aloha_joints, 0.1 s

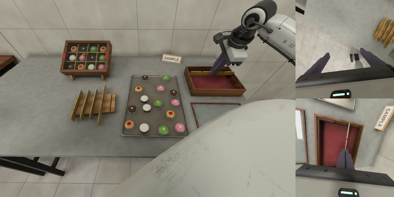R joints 134 105 -118 110 -105 96 -51, 357 -568 60, 23 -15 -96, 80 -53 28, 2. L joints 129 45 -113 85 -64 98 -144, 484 290 202, 0 0 -100, 0 -100 0, 128. Torso joints 285. Head -33 49. Camera 135 -42 411, 55 -36 -76, -55 -84 0
[2.254, 0.792, -1.979, 1.484, -1.117, 1.714, -2.513, 1.00, 2.345, 1.836, -2.059, 1.926, -1.838, 1.667, -0.894, 0.02, 0.285, -0.583, 0.858]

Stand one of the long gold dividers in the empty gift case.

[2.255, 0.792, -1.979, 1.484, -1.117, 1.715, -2.514, 1.00, 2.339, 1.823, -2.062, 1.911, -1.810, 1.687, -0.895, 0.00, 0.285, -0.582, 0.858]
